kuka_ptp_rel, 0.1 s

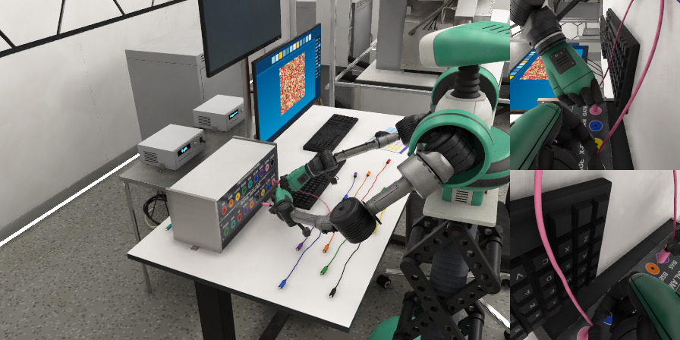R joints 37 30 -58 76 8 -27 -54, 631 -146 65, 88 -33 -33, 17 88 -44, 0, tips 17 41 106, 19 51 108, 6 45 63, -10 43 56, -22 42 51. L joints 48 28 -77 63 -9 17 9, 600 20 63, 78 -26 -57, 10 95 -29, 0, tips 17 -40 107, 19 -53 109, 7 -44 65, -10 -42 58, -21 -41 52. Torso joints 375. Base. Camera -37 1357 1031, 41 -78 -48, -90 -43 -6

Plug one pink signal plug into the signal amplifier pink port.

R: PTP_REL {A1 0.53, A2 -0.10, A3 -0.30, A4 -0.65, A5 0.65, A6 0.31, A7 -0.31}
L: PTP_REL {A1 0.05, A2 -0.11, A3 -0.04, A4 -0.20, A5 0.00, A6 0.07, A7 0.03}
